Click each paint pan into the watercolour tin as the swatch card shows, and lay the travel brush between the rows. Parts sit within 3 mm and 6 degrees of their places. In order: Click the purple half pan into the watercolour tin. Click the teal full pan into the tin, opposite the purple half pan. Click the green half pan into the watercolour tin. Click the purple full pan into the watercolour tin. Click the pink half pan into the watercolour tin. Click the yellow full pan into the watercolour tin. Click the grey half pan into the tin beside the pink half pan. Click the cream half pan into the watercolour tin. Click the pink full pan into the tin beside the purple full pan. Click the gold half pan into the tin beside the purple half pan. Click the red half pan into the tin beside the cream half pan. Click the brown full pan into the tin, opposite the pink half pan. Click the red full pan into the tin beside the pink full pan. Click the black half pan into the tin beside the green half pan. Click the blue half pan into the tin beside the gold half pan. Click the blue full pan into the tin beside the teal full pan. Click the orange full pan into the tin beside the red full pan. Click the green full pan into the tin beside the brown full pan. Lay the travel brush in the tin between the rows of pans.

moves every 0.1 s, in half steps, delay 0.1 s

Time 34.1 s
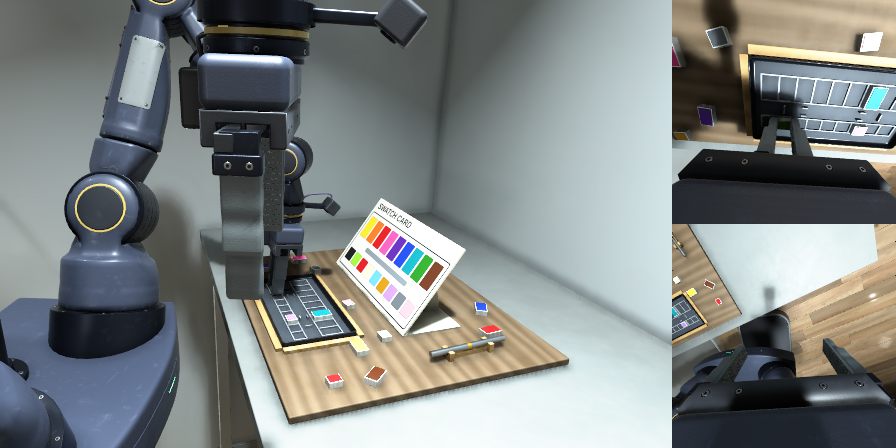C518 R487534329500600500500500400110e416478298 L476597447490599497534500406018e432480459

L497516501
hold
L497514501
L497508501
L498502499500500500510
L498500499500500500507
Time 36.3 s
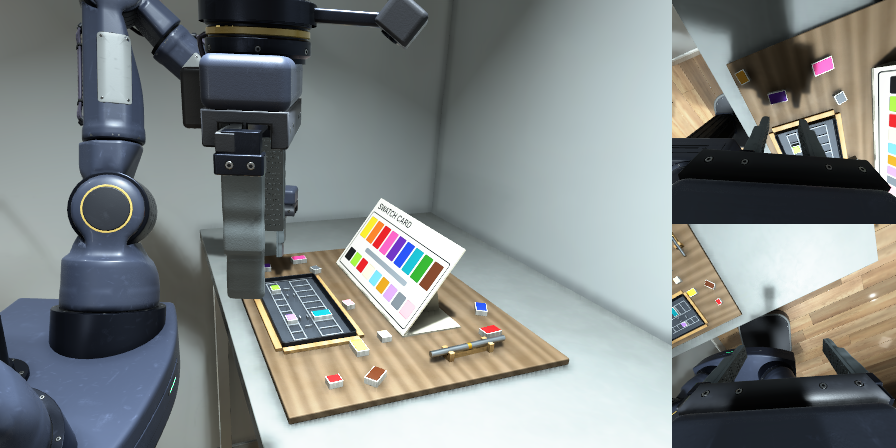C518 R487534329500600500500500400110e416479298 L468588469500600499600500507041e411478457

L487516532503464499500
L493520519502482501500
L496518507
L497514501
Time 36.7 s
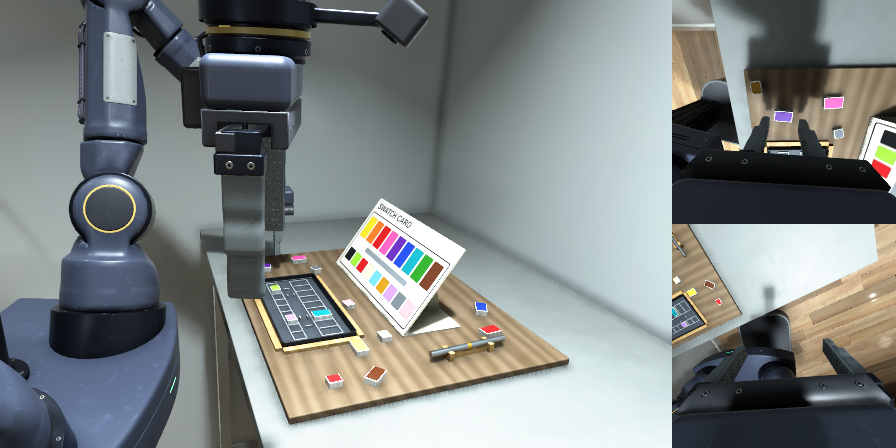C518 R487534329500600500500500400110e416479298 L467592473500600500597500525041e414478458

L498508499
hold
hold
hold
L498508499
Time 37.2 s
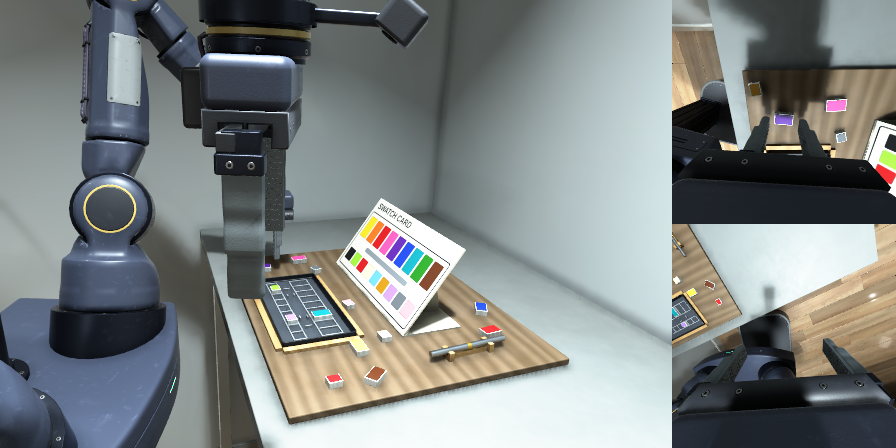C518 R487534329500600500500500400110e416479298 L467593473500600500597500524041e415478458

L498520499
L498524499
L498520499501500498500
L498512499
